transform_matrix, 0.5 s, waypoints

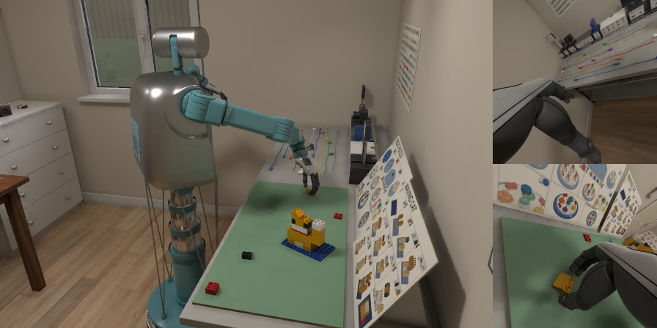R 510 -243 40, -1 0 -100, -5 -100 0, 45, tips 15 17 124, 24 77 126, 7 77 125. L 350 446 276, 0 0 -100, -100 0 0, 96, tips 15 12 123, 21 -106 124, 4 -106 125. Base. Camera -342 -1475 781, 38 84 -39, 91 -42 -3
right matrix: 0.999 -0.046 -0.006 0.510 -0.046 -0.999 0.001 -0.243 -0.006 -0.001 -1.000 0.040; gripper: 0.045; thumb: 0.015 0.017 0.124; index: 0.024 0.077 0.126; middle: 0.007 0.077 0.125
left matrix: -0.001 -1.000 -0.001 0.350 -1.000 0.001 -0.001 0.446 0.001 0.001 -1.000 0.276; gripper: 0.096; thumb: 0.015 0.012 0.123; index: 0.021 -0.106 0.124; middle: 0.004 -0.106 0.125
base: 0.000 0.000 0.000

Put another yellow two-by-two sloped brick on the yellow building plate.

right matrix: 0.999 -0.045 -0.003 0.510 -0.045 -0.999 0.001 -0.243 -0.003 -0.001 -1.000 0.027; gripper: 0.030; thumb: 0.015 0.025 0.124; index: 0.024 0.068 0.126; middle: 0.007 0.069 0.125
